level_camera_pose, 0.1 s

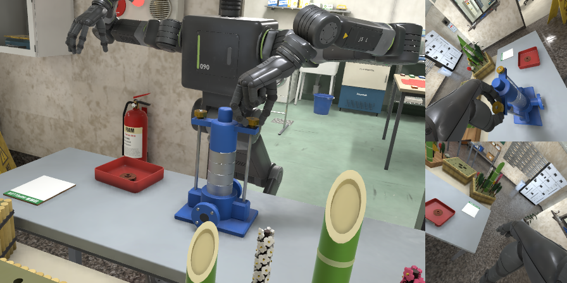R -377 132 1250, 0 100 0, -50 0 -87, 96, tips 15 -12 123, 21 106 124, 4 106 125, -13 107 122, -28 104 102. L 101 203 785, 1 100 -1, 100 -1 8, 19, tips 15 -30 124, 24 -63 125, 6 -64 125, -10 -43 56, -22 -42 51. Base. Camera 455, 2 31 95, 100 -7 0
R406533562500600500450500413096t500500500i500500500m500500500r500500500l500500500 L525551446501600499600499508019t500500500i500500500m500500500r500500500l500500500 B500500500

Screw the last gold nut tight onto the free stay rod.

L525550446500600500592500461004t500480493i499509497m500509497l501501501
